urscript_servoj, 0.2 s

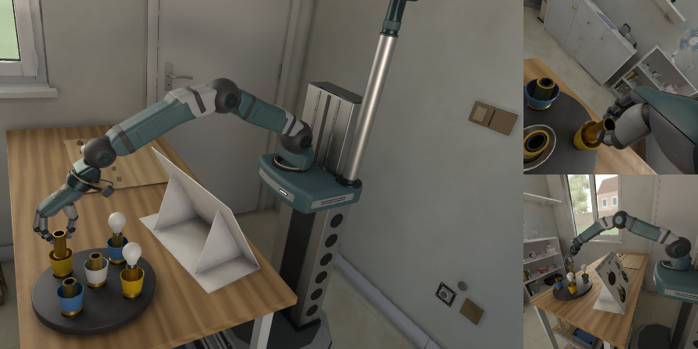R joints -3 57 61 26 0, 807 54 150, -1 0 -100, 100 5 -1, 21, tips 16 27 125, 22 63 126, 4 63 125. Torso joints 614. Base. Camera 878 967 796, -53 -73 -44, -84 52 14
servoj([-0.0515, 0.9952, 1.0586, 0.4473, 0.0023])
rq_move(199)
set_thumb([0.016, 0.027, 0.125])
set_index([0.022, 0.063, 0.126])
set_middle([0.004, 0.063, 0.125])
set_torso([0.614])
set_base([0.000, 0.000, 0.0000])

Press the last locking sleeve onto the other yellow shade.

servoj([-0.0499, 1.0342, 1.0665, 0.3985, 0.0012])
rq_move(238)
set_thumb([0.016, 0.041, 0.121])
set_index([0.021, 0.053, 0.123])
set_middle([0.005, 0.060, 0.124])
set_base([0.000, 0.000, 0.0004])
